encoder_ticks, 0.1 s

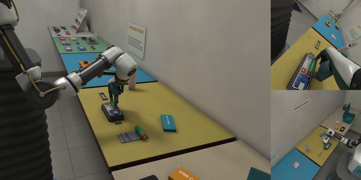R joints 14 26 104 64 -102 -63, 416 -250 940, 1 0 -100, 15 99 0, 26, tips 15 18 124, 16 73 125, 6 44 74, -10 40 65, -22 39 59. Torso joints 447. Base. Camera 5 -1065 1381, 50 78 -39, 85 -52 6
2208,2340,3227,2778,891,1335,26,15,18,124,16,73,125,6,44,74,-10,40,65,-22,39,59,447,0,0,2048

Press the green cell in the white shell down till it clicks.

2204,2338,3214,2775,895,1327,11,15,28,123,16,65,124,6,44,72,-10,40,62,-20,39,57,446,0,0,2048
